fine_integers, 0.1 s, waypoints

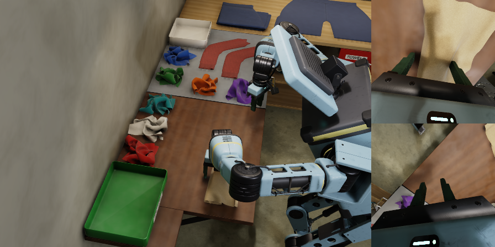R 369 -207 143, 0 1 -100, 50 86 1, 36. L 479 117 17, 0 1 -100, -100 0 0, 88. Base. Camera 399 1349 1387, 13 -74 -67, -98 -20 3
36899,-20674,14257,8181,30307,94,3634,47859,11698,1663,-22200,22206,103,8805,0,0,0

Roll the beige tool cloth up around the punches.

36912,-20684,14268,8182,30309,93,3634,47910,11688,1646,-22124,22152,-60,8794,24,51,-3
